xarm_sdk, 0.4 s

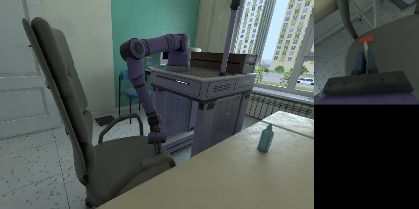R 648 265 570, 35 69 -63, 89 -45 1, 9. Camera 1093 815 1086, -58 -75 -33, -80 60 5
arm.set_servo_cartesian([647.7, 265.4, 570.4, 179.2, -51.0, 64.0])
arm.set_gripper_position(81)

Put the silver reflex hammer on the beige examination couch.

arm.set_servo_cartesian([586.2, 266.9, 629.8, 179.2, -51.0, 78.8])
arm.set_gripper_position(0)
